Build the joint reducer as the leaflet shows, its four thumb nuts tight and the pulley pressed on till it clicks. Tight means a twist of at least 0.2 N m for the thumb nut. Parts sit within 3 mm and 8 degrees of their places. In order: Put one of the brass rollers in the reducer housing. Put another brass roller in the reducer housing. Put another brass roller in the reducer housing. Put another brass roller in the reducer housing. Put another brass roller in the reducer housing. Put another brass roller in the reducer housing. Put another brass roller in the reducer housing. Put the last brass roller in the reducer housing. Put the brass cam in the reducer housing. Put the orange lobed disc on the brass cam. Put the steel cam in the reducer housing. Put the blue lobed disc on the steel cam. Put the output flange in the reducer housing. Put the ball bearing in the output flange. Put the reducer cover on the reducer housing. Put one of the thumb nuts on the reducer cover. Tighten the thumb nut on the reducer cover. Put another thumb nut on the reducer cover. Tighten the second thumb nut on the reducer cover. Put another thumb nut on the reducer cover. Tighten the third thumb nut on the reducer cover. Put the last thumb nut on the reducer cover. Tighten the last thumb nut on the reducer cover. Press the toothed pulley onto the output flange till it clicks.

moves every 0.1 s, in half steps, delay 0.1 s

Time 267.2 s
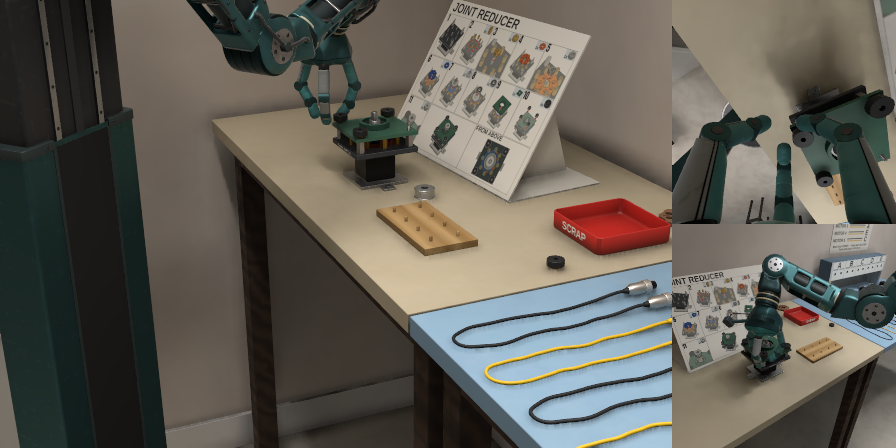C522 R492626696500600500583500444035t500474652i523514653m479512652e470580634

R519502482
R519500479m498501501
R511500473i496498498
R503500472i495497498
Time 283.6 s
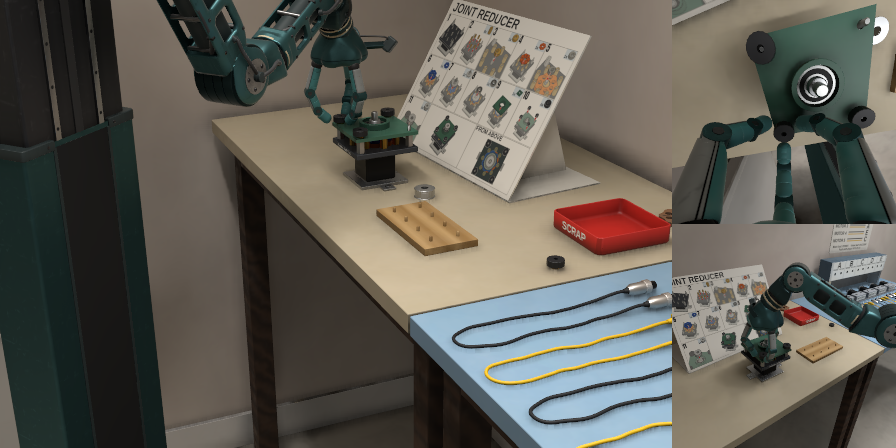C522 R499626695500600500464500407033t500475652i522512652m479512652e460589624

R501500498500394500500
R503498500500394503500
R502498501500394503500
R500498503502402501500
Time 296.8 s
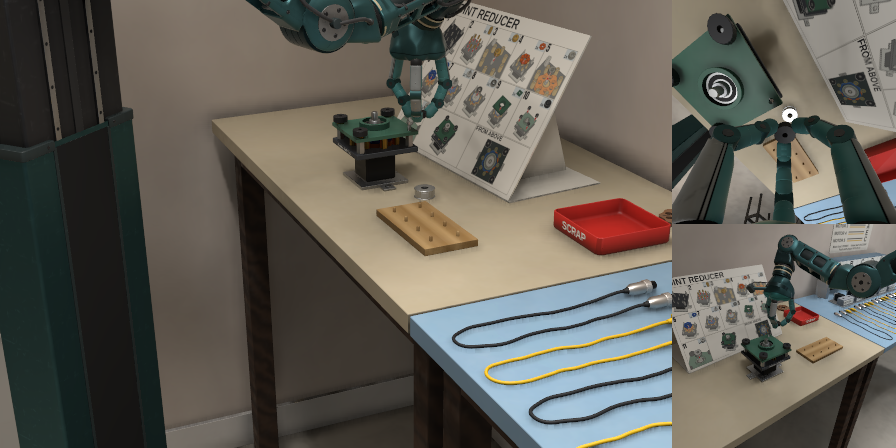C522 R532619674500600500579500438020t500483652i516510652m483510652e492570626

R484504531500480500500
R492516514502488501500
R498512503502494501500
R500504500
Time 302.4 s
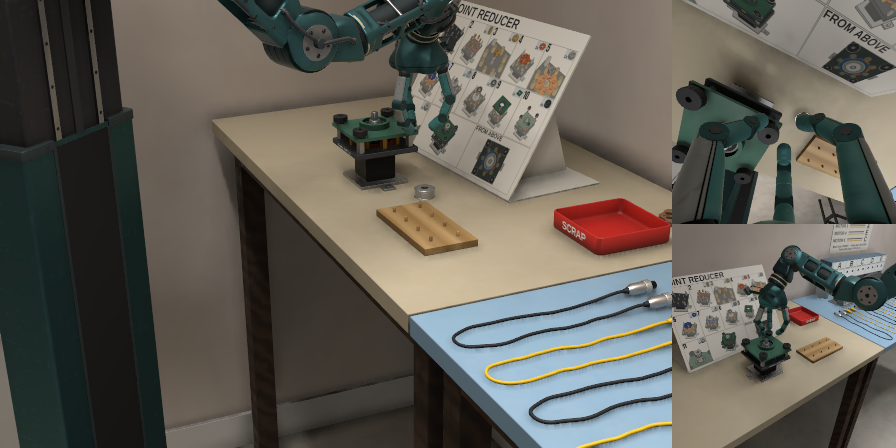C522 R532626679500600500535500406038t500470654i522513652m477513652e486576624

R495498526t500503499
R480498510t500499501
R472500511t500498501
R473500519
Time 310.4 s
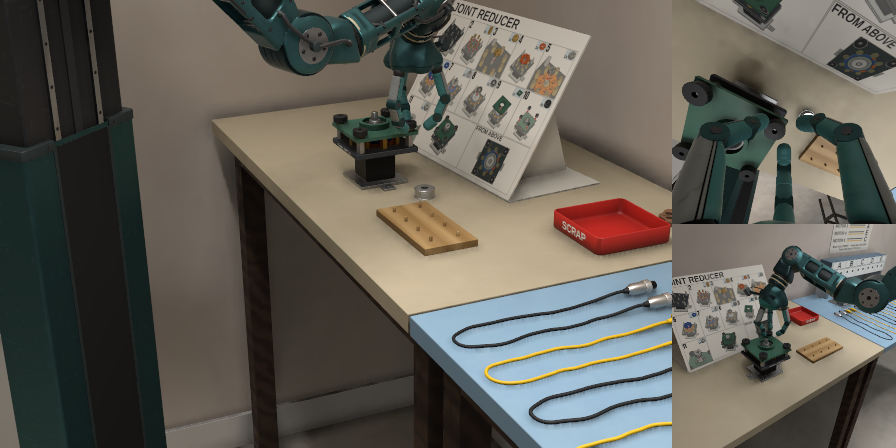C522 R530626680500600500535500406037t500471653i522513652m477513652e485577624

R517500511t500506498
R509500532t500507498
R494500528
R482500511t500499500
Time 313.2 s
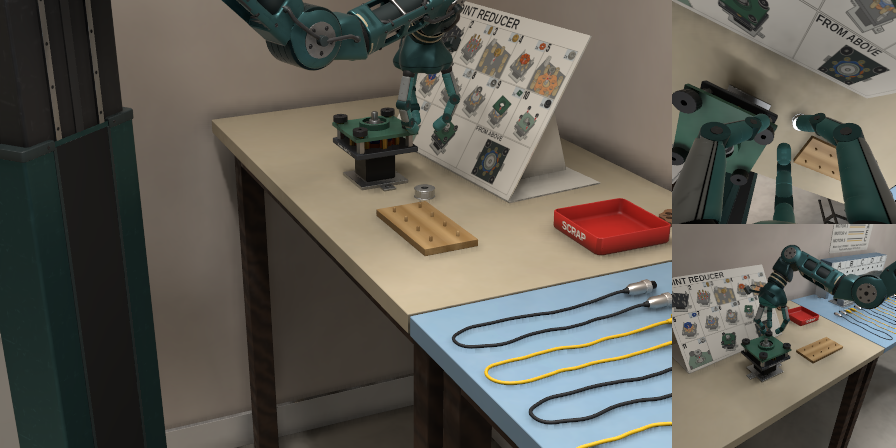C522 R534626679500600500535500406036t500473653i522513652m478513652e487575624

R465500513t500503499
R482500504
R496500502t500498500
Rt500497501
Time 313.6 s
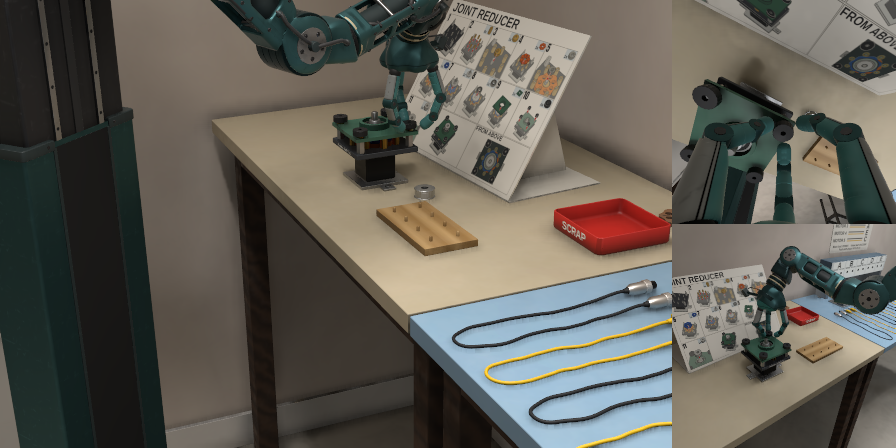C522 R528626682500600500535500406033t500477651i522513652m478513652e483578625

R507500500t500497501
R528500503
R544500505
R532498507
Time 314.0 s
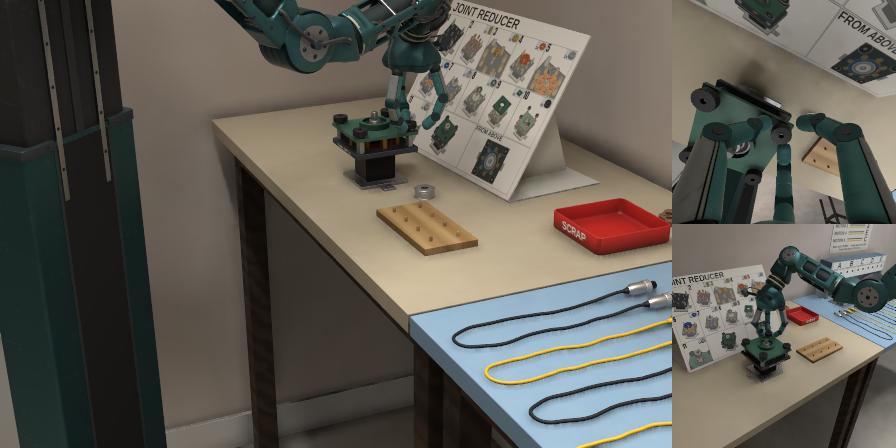C522 R530626682500600500535500406034t500475652i522513652m478513652e485576625

R508498509
R488500506
R475500503
R470500510
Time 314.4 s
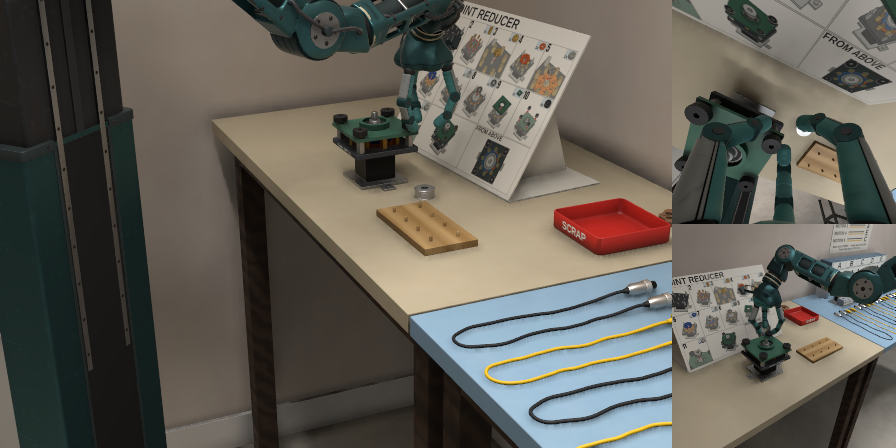C522 R534626683500600500535500406036t500474652i522513652m476514653e488573627

R471500518m503498499
R482498527
R489500527m505497499
R479500511m506497498
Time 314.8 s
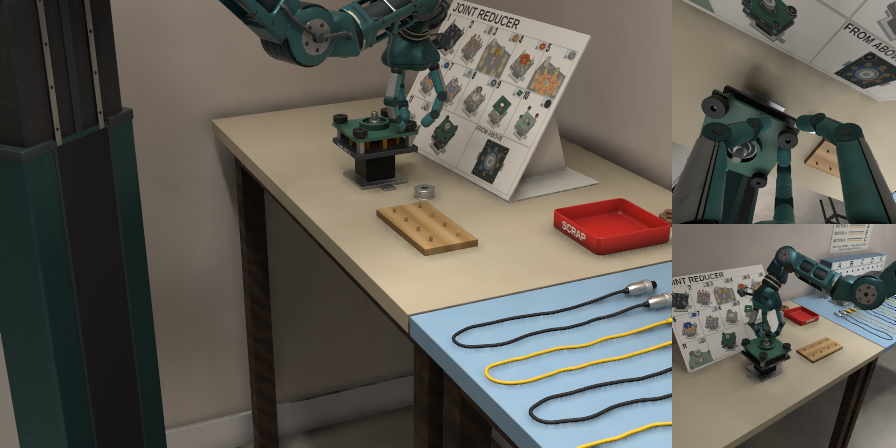C522 R529626686500600500535500406038t500474652i522513652m474515653e485575628

R468500493m507496498
R479500481m502499499
R499500482m499501500
R505502476m498501501
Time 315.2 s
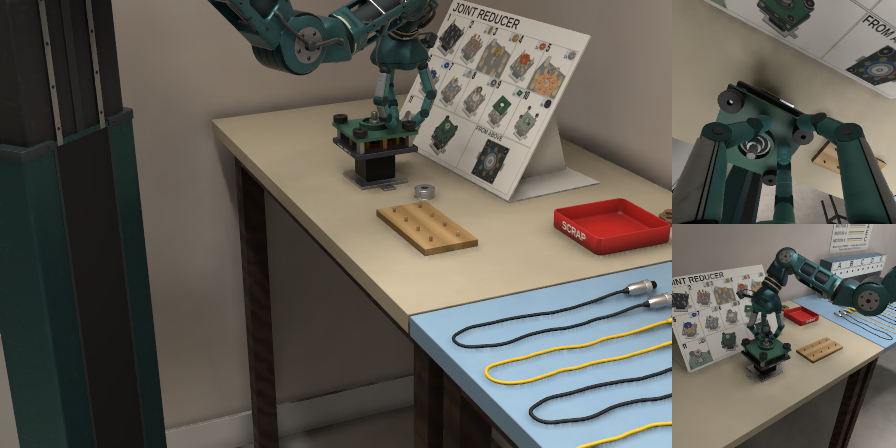C522 R525625686501600500535500406035t500474652i524514653m480512652e481578626

R502500474m498501501
R497500475
R493500477i496498498
R503502477i495497498
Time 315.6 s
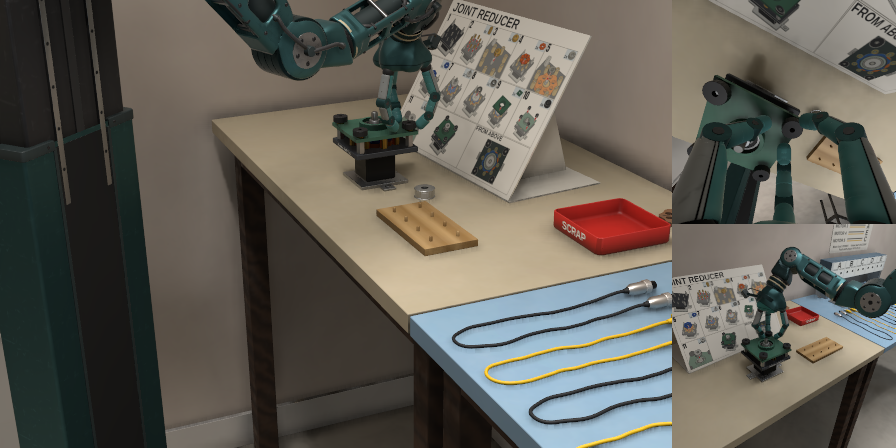C522 R526625682501600500535500406038t500474652i526515654m478513653e481580624

R517502478
R522500491i498499499
R521498506i501500500
R525500507
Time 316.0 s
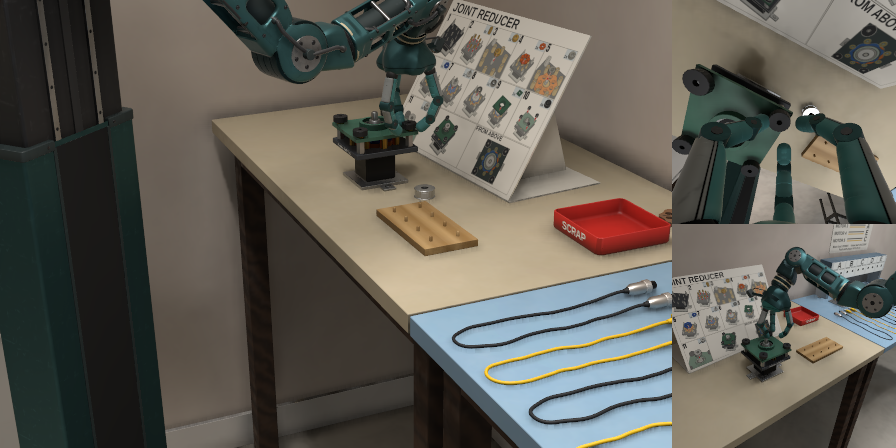C522 R527626678500600500535500406036t500472653i521512652m477513653e482580622

R527500501t500503499i501501501
R525500494t500504499
R521500489
R519500492t500506498
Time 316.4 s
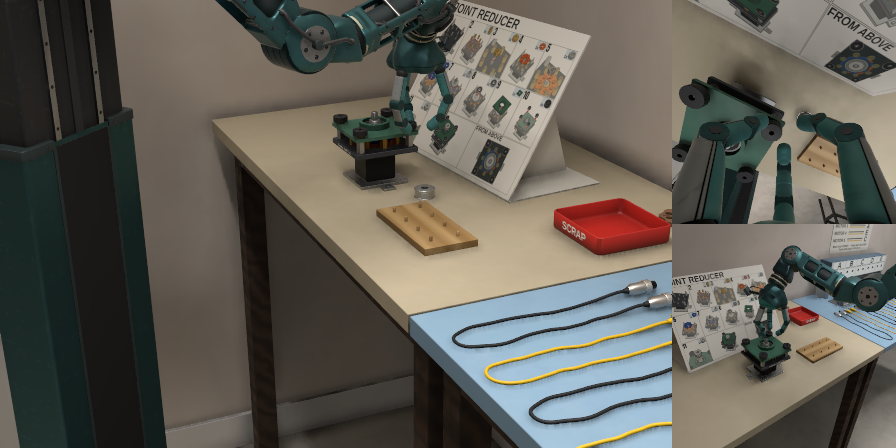C522 R532626679500600500535500406038t500470653i523513652m477513653e486577624

R510500500t500508498
R484500511
R461500518t500507498
R465500513
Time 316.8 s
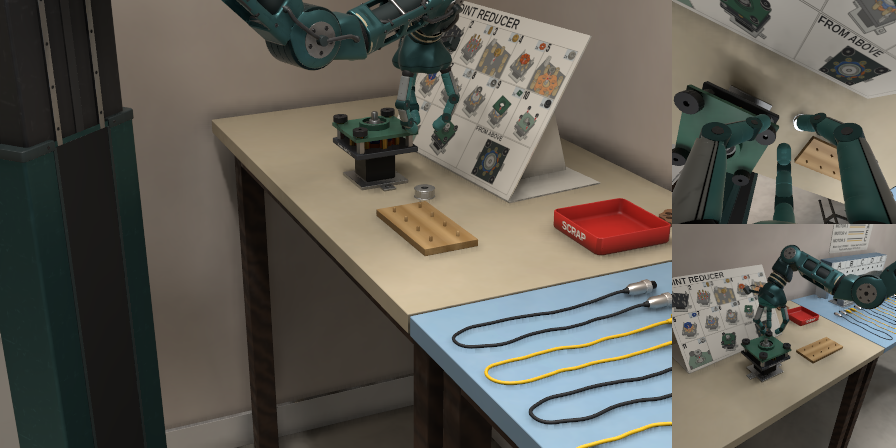C522 R534626679500600500535500406037t500473653i523513653m477513653e486576624

R484500505
R496500502t500498500
Rt500496501
R502500501
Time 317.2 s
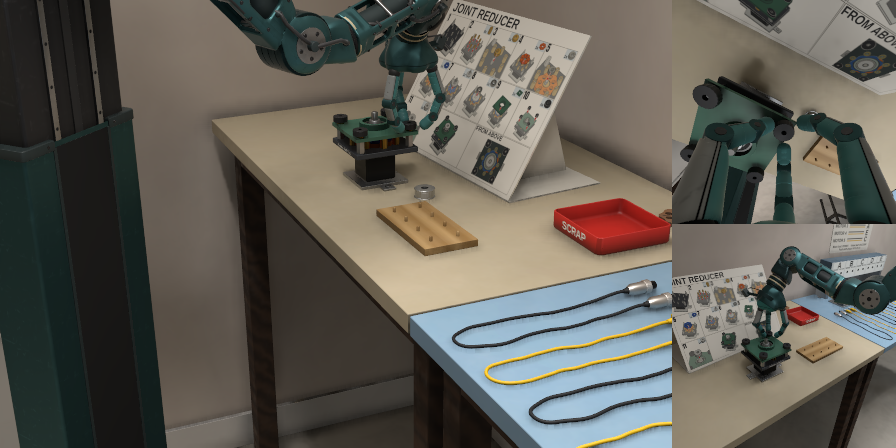C522 R528626682500600500535500406033t500478651i523513653m477513653e483578625

Rt500498501
R497500500500478500500
R498500499500436500500
R501500498500408500500
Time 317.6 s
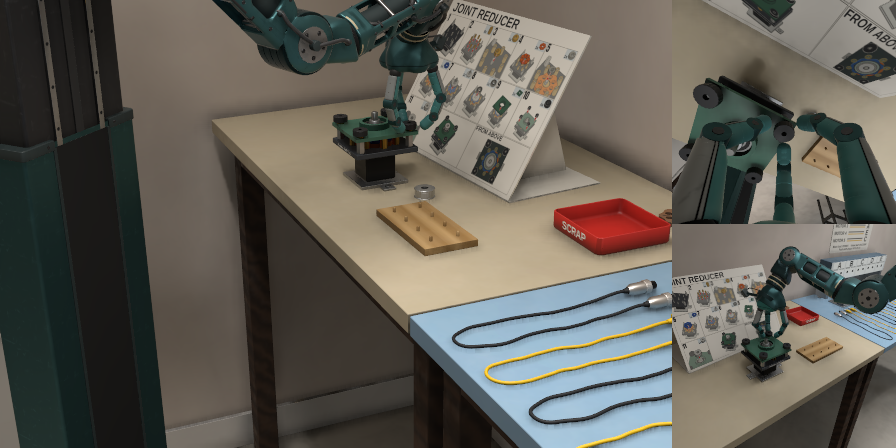C522 R528626682500600500537500407036t500474652i523513653m477513653e484577625

R503500500500398500500
R502500501500404500500
R500498503500418500500
R499498502500428500500
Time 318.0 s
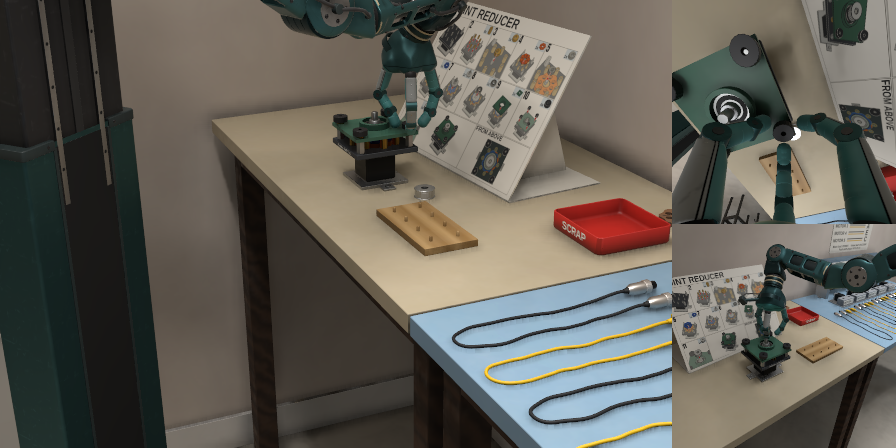C522 R529626682501600500587499451036t500474653i523513653m477513653e493564633

R498498499500448500500
R498498499500476500500
hold
hold
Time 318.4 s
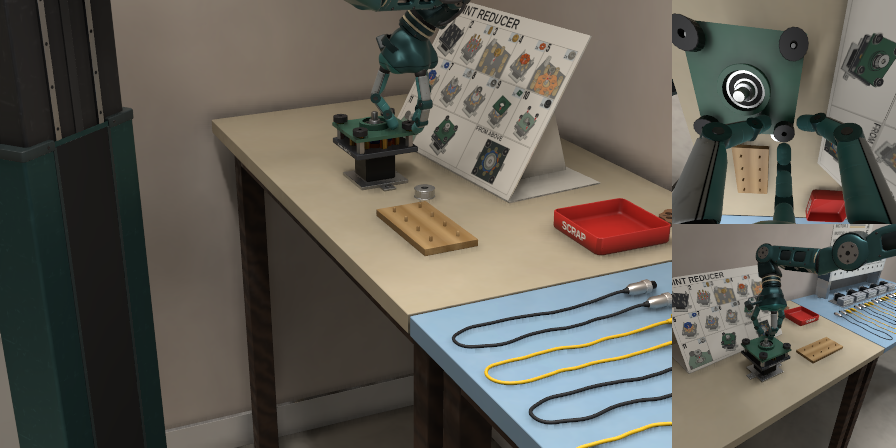C522 R528626682501600501600499495036t500474653i523513653m477513653e497552639

Rt500501500i499500500m501500500
Rt500505500i495497500m505497500
Rt500505500
Rt500505500i495497500m505497500
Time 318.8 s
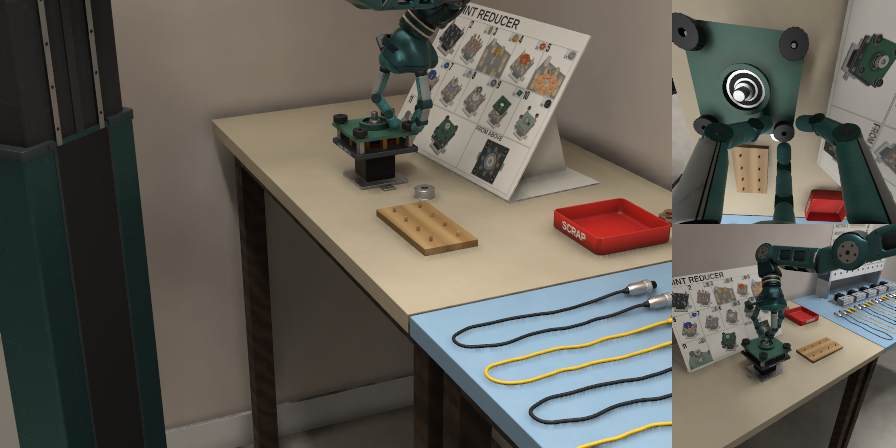C522 R528626682501600500600499495030t500477653i520512653m480512653e497552639

Rt500505500i495497500m505497500
Rt500505500i495497500m505497500
Rt500500499i499500500m502499500
Rt500510495i487493493m512493493
Rt500519490i476486484m523487484
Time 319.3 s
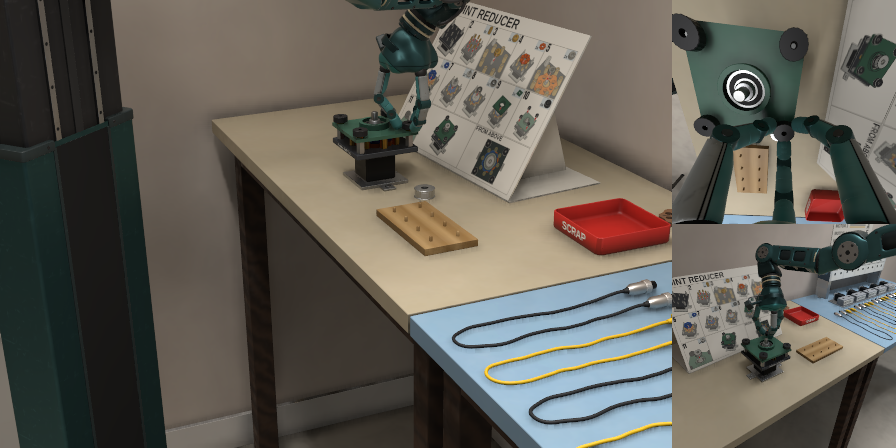C522 R528626682501600500600499495022t500480653i517510654m484509654e497552639

Ri477487485m522487485
Rt500517492i479488487m521488487
R501500498500518500500
R501500498500548500500
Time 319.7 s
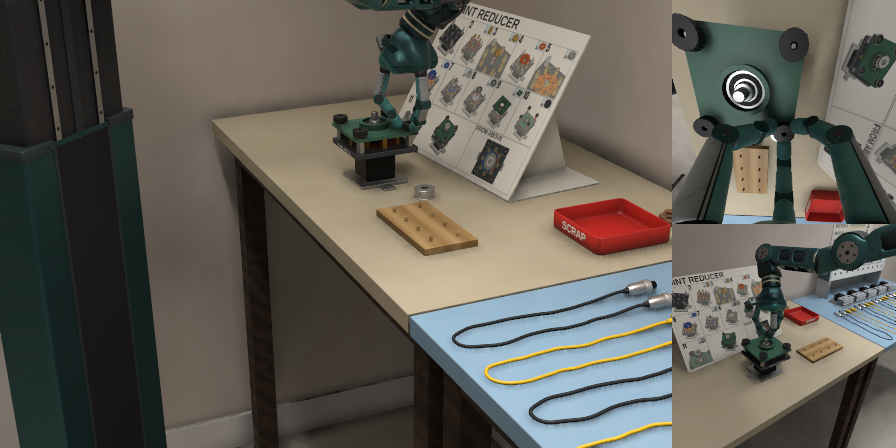C522 R528626682501600500600499495019t500482652i515509652m485509652e497552639

R501498498500566500500t500518490i476486484m524486484
R501500498500578500500t500521489i474485482m526485482
R501500498500590500500t500523487i471483479m529483479
R500498497503594500500
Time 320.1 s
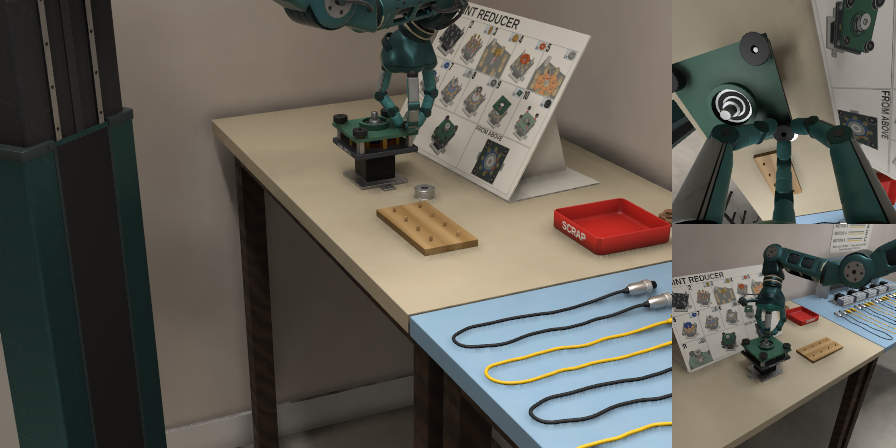C522 R529626682501600499588499452019t500482652i515509652m485509652e492565632

R498498499503596500500
R500500500501596498500
R500500500501596498500
R499498502501596498500i473484481m527484480
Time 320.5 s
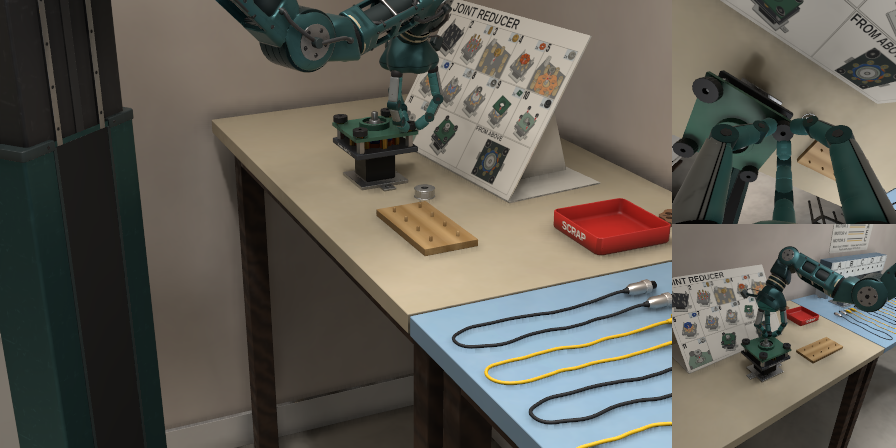C522 R529626682500600499543499410018t500482652i515508652m486508652e483578625

R500498503500596500500
R502500504501596498500
R502500504501592498500
R503500500501562498500i472483479m526484480
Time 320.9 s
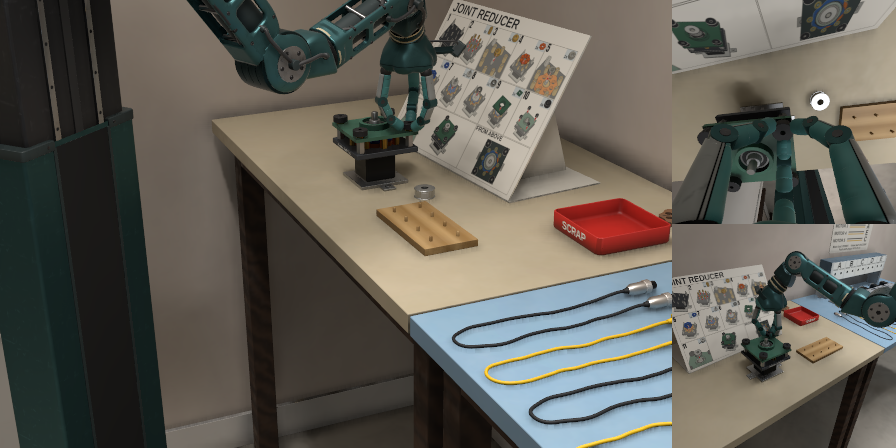C522 R528626682500600500466500406018t500482652i515509652m486508652e475584622

R502500497500526500500
R498500499t500521488i472483479m529482479
Ri473484480
hold
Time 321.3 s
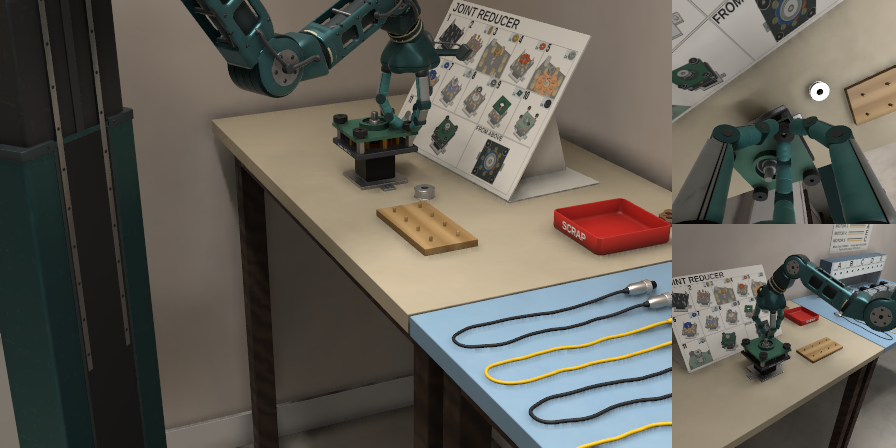C522 R529626682500600501442501418018t500484651i514508651m484510652e473585622

hold
Rt500512494i484491491m518489490
Rt500501499i498499499m502499499
Rt500499500i501500500m499500500
Rt500499500i501501500m499500500
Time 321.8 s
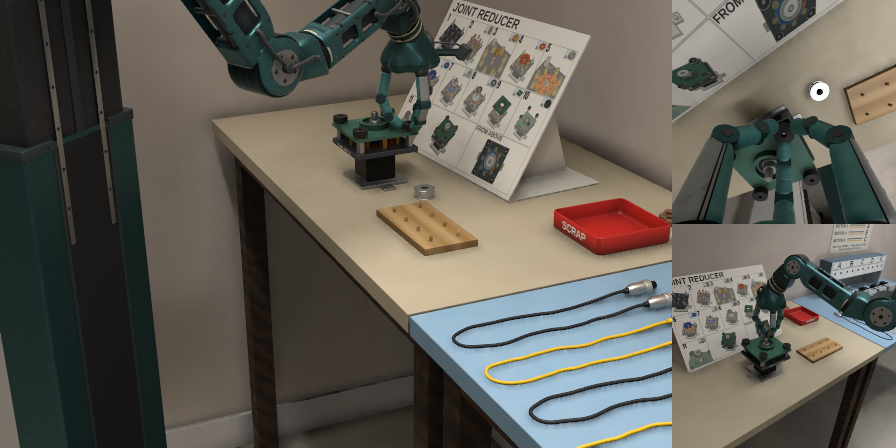C522 R529626682501600500442501418019t500483651i515508652m483510652e473585623

Rt500498500i501501500m499501500
Rt500498500i501501500m498501500
Rt500494500i505503499m496502499
Ri506503500m497502500
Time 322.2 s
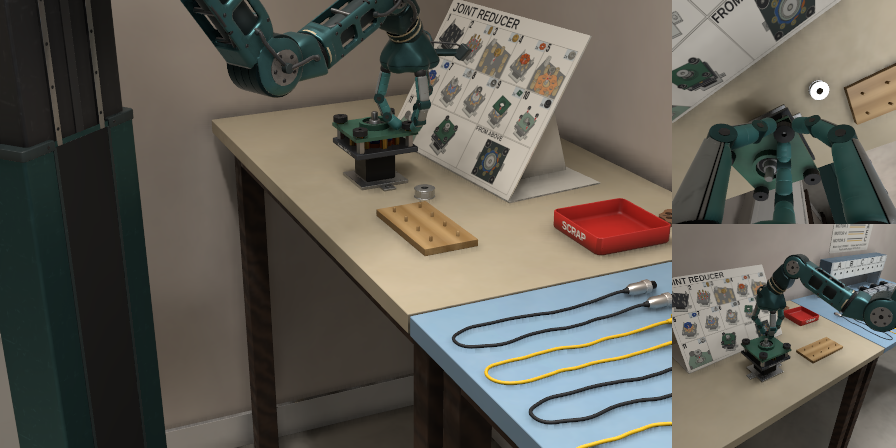C522 R529626682501600500442500419025t500480652i518510652m481511653e473585623

hold
Ri502501500
Rt500499501
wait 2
R500500500500490500500
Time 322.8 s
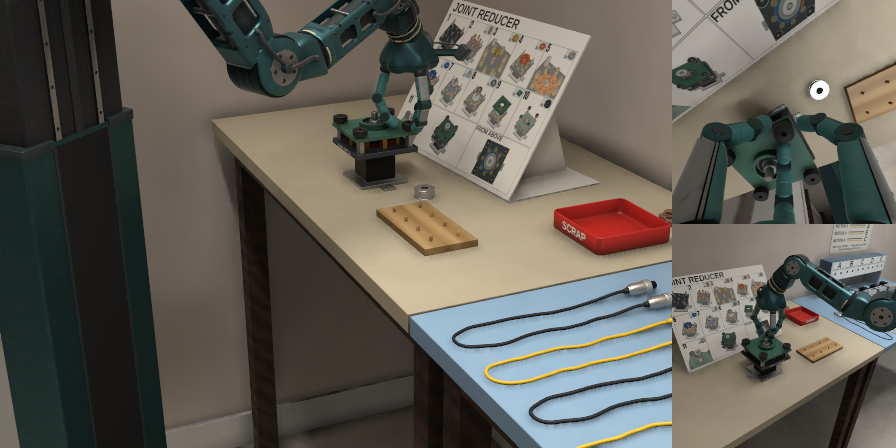C522 R529626682500600500441500419035t500474652i522513652m478513653e472585623

R500498500500480500500i500500501
R498488499500486500500
R498480499
R500476500
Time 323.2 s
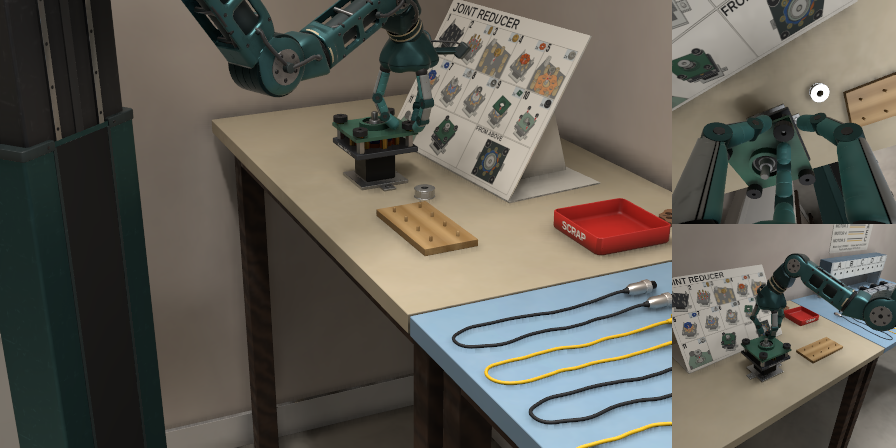C522 R528626682501600500449500414035t500474653i523513652m478513653e473585622

R500476497
R505482484500502500500
R511490466500504500500
R517504445500510500500
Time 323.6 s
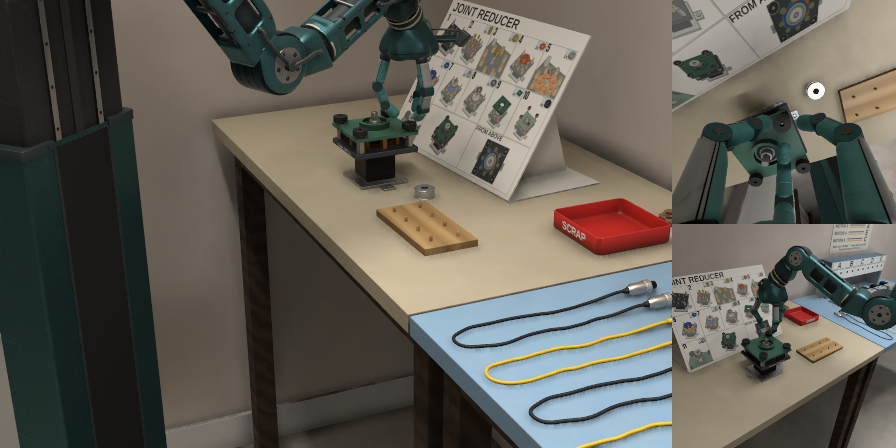C522 R529620680501600500449501414035t500474653i523513653m478513653e474585622

R522520431500512500500
R520546437500510500500
R514566455500506500500
R507572478
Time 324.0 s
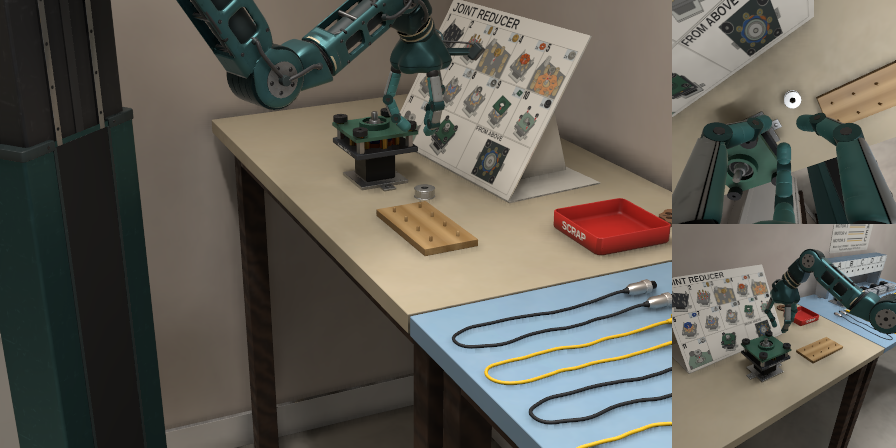C522 R533623669501600501443501418035t500474653i523513653m478513653e473588615

R502568494
R500554500
R500538500500498500500
R500518500
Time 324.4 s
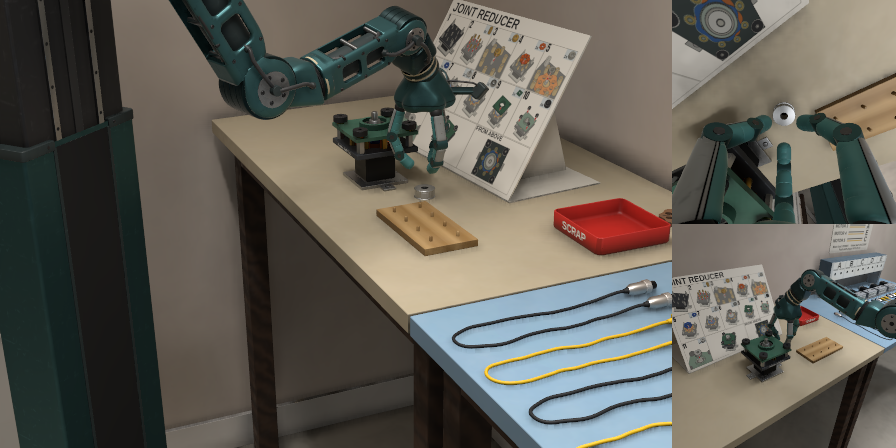C522 R534639665501600500442500419035t500474653i523513653m478513653e470590612

R501504498
hold
hold
R499516502t500498500i502501500m498501500
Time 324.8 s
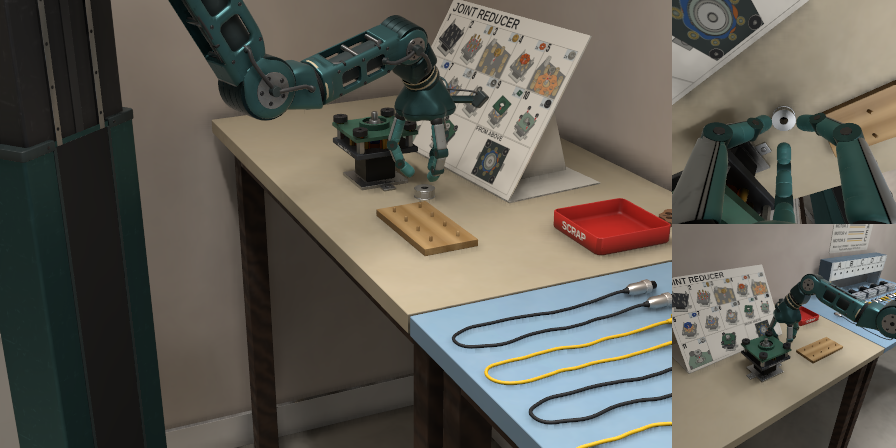C522 R534642665500600500442500418035t500474653i523513653m478513653e470590612

R497532500t500493500i505503500m494504500
R498532499
R500524500
R500520500
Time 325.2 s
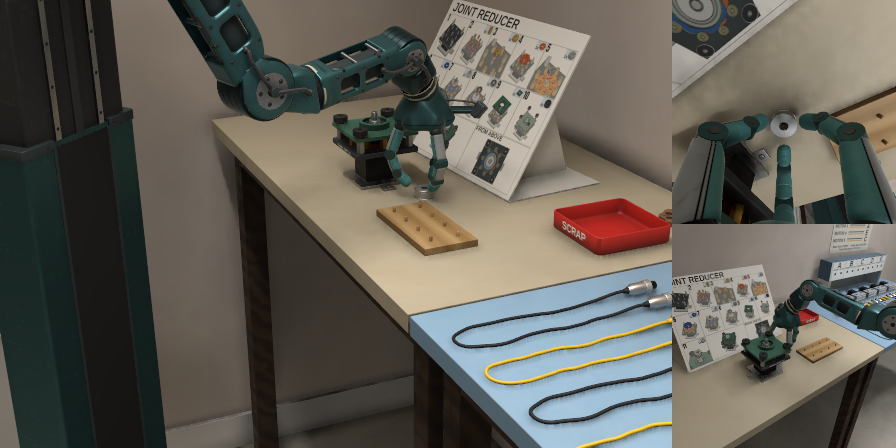C522 R534647665500600500442500418045t500469653i526515653m474515653e470590612

R500516500
R500510500
hold
hold
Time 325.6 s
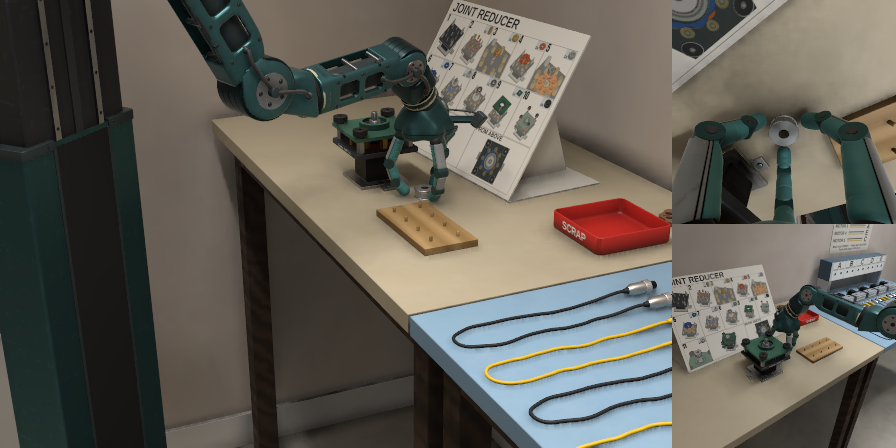C522 R534650665501600500442500418048t500467653i527516653m472516653e470590612

hold
Rt500506500i495497500m505497500
hold
Rt500506500i495497500m505497500
Rt500506500i495497500m505497500
Rt500506500i495497500m505497500
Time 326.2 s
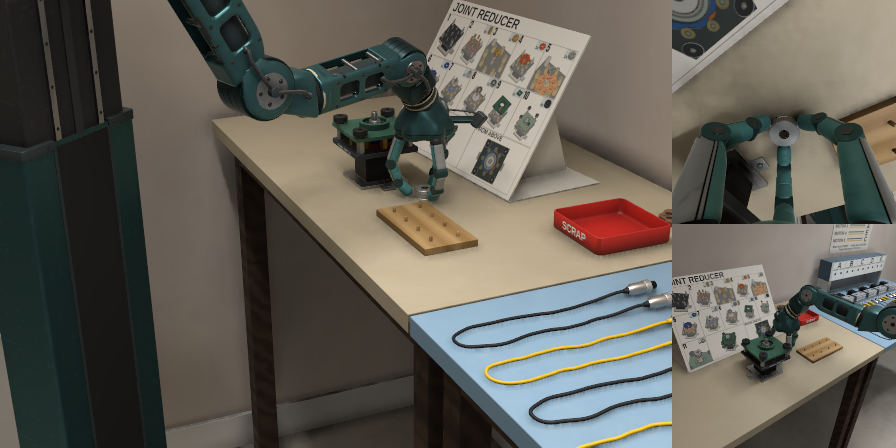C522 R534650665501600500442500418037t500473653i523513653m477514653e470590612

Rt500503500i497498500m505497500
Rt500503499i495497498m504498499
Rt500508496i489494494m510494495
Rt500513494i484490491m515491492
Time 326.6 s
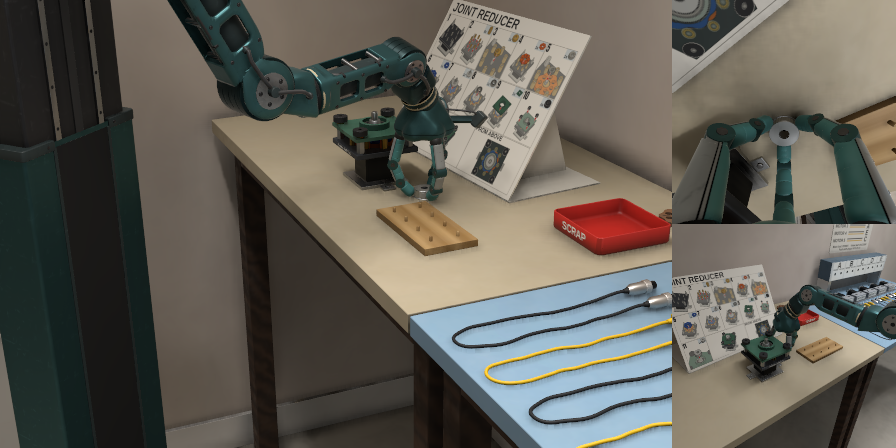C522 R534650665501600500442501418031t500476653i521512653m479512653e470590612

hold
Rt500510496i488493494m511493494
hold
hold
R500486500
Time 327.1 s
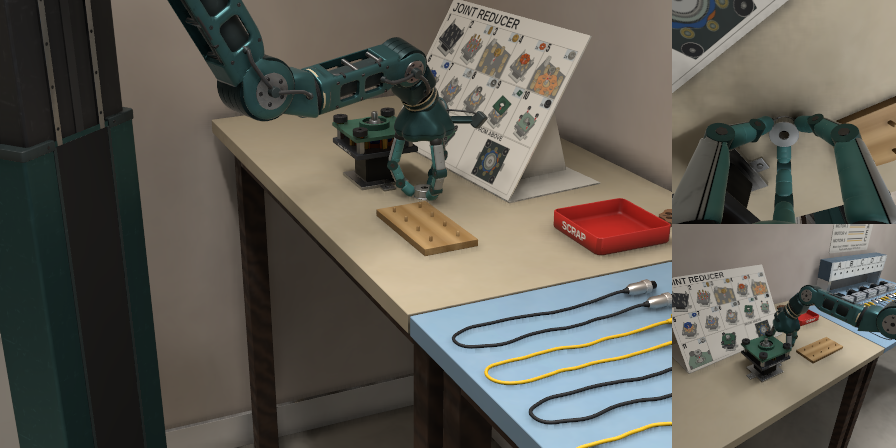C522 R534650665501600500442500418030t500477652i520512652m480512652e470590612

R500470500
R500452500
R500436500499502502500
R499416502
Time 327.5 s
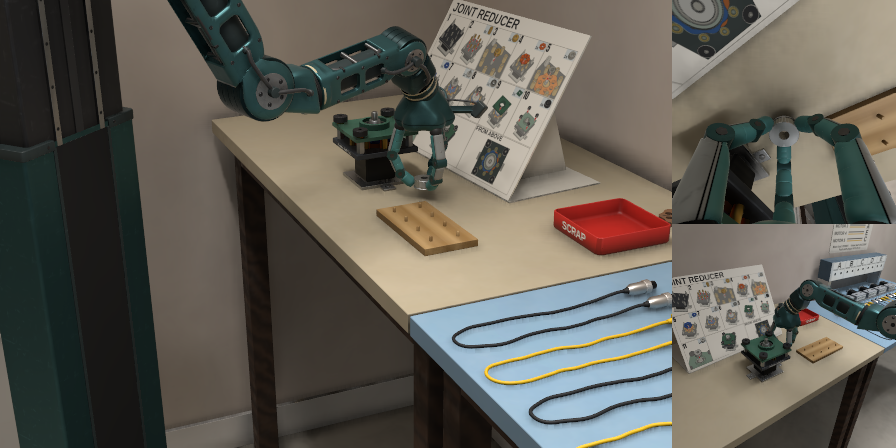C522 R534644665501600500442501418030t500477652i520512652m480512652e470591611

R491404508500500500500t500511496i486492494m513492494
R475410526500494500500t500512495i485491493m515491493
R459424547499488502500t500514494i483490492m516490492
R446444564499484502500
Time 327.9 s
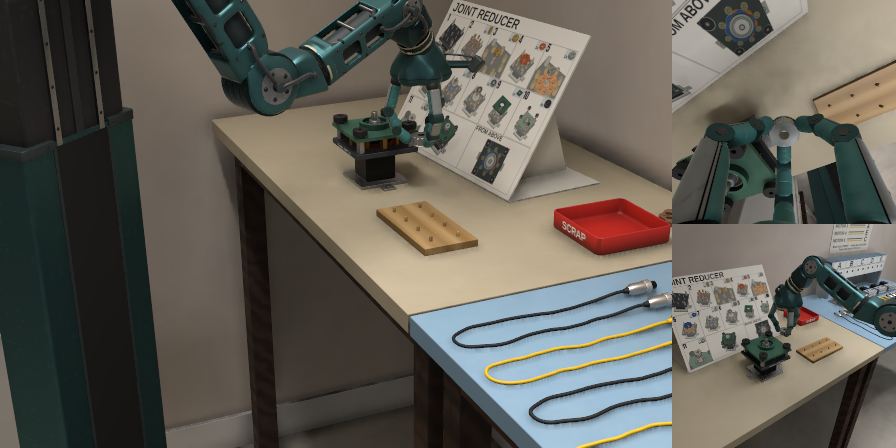C522 R533627666501600501442501418030t500477652i520512652m480511652e471589614

R439464574499480502500t500512495i486491493m514492493
R438474571500480500500t500510496i488493495m511493495
R447482560500482500500
R464496541500488500500
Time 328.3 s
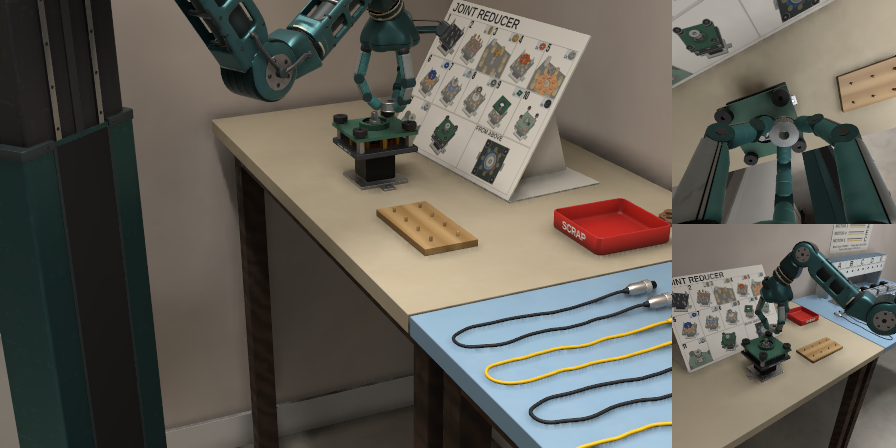C522 R519616682501600500455500411030t500477652i520512652m480511652e470586623

R479510524502494501500i488492494
R493510510
R499504502
hold
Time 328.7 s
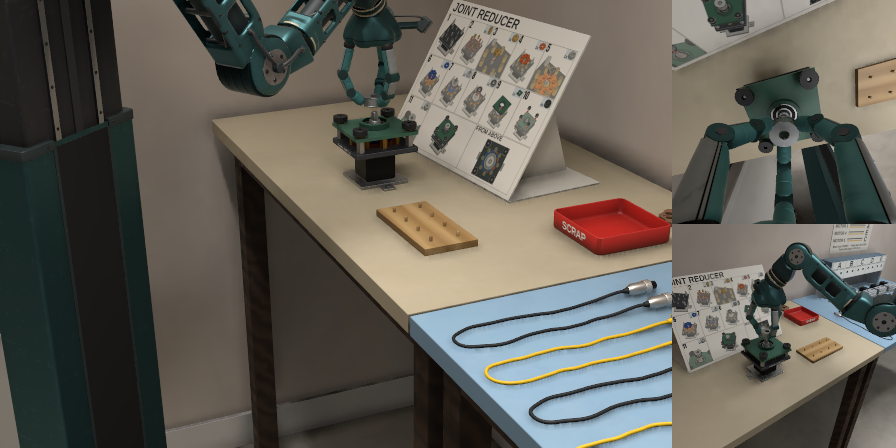C522 R513616688501600500460500408030t500477652i520512653m480512652e468586625

hold
R498508499
R497516500497500500500
R499516502
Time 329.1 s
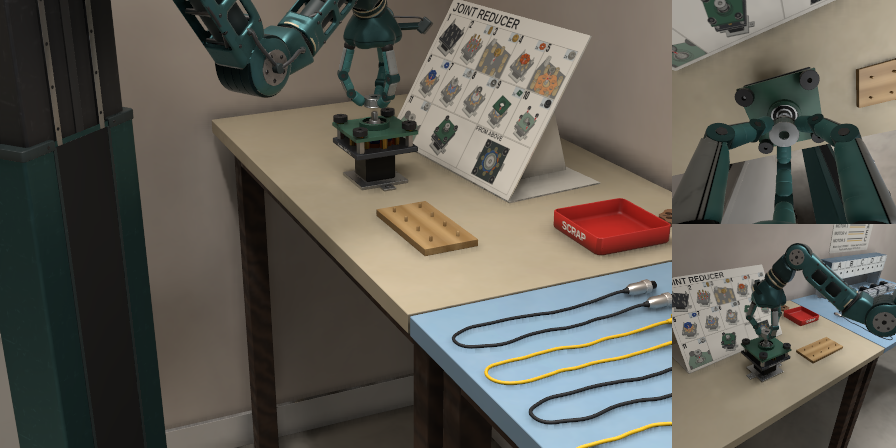C522 R513617688500600501460501408030t500477652i520512653m480512652e468586625

R502510501
R501508498
R500508497
R498508499i488492495
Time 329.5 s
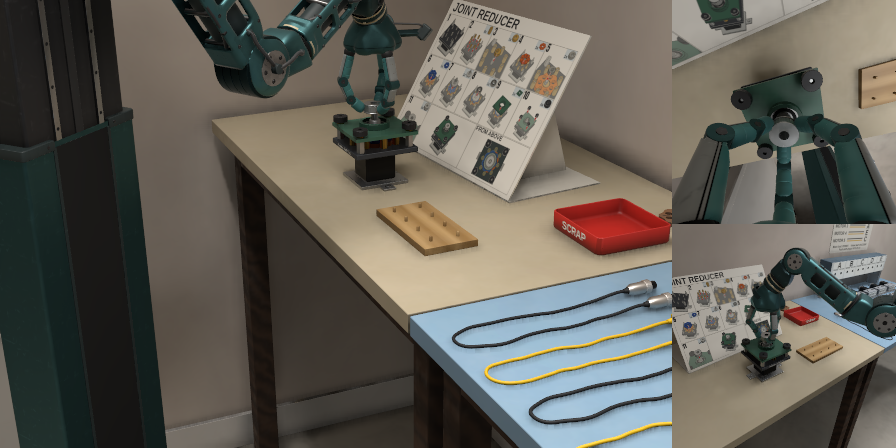C522 R513620689500600499460500408030t500477652i520512652m480511652e468586625

Ri487492494m512493494
Ri488492495m511493495
Ri488492495
Ri488492495
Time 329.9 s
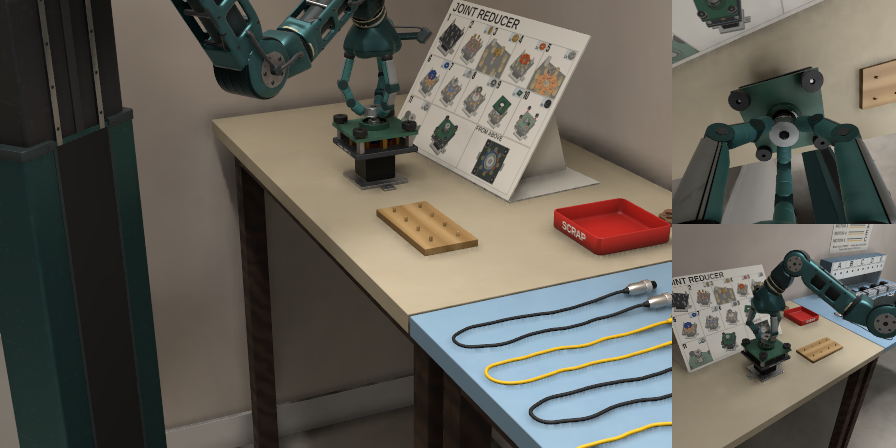C522 R513621688500600499460499408030t500477652i520512653m480511652e467586625

hold
R500502500t500514494i482489491m517490491
R500506500t500518492i478486488m521488489
R500508500i478486487m521487488
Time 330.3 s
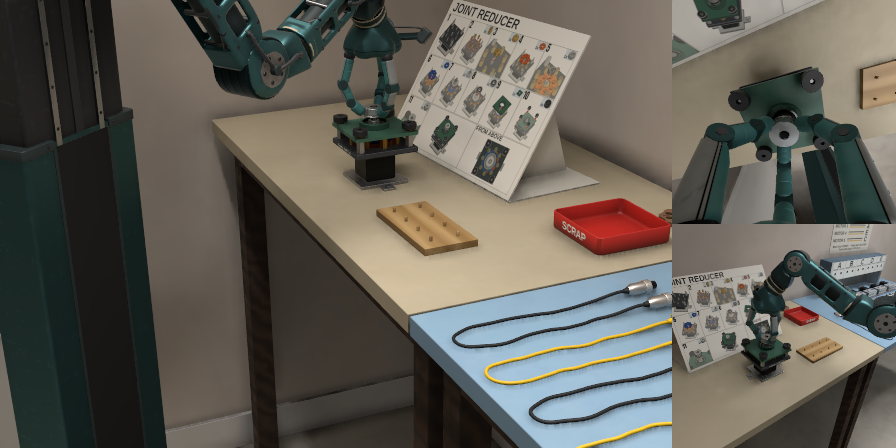C522 R513621688500600499460499408029t500477652i520512653m480511652e467586625

R500508500i478486487
R500508500i478486487
R500510500
R498512499
